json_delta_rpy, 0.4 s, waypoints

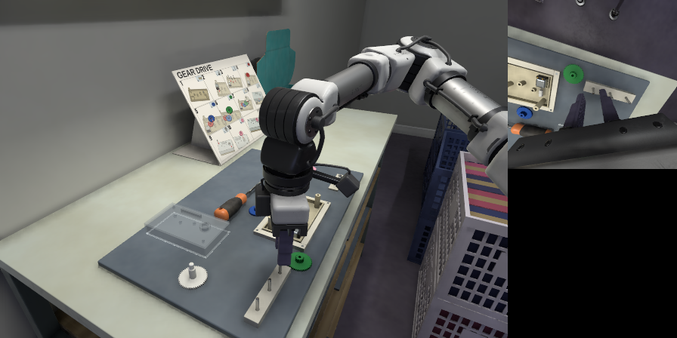R 577 102 74, 0 1 -100, -54 84 0, 27. Camera 422 442 418, 46 -75 -47, -85 -52 0

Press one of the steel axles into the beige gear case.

{"arm": {"position": {"x": -0.9, "y": 0.4, "z": -9.9}, "rotation": {"roll": -0.4, "pitch": 0.2, "yaw": 0.0}}}
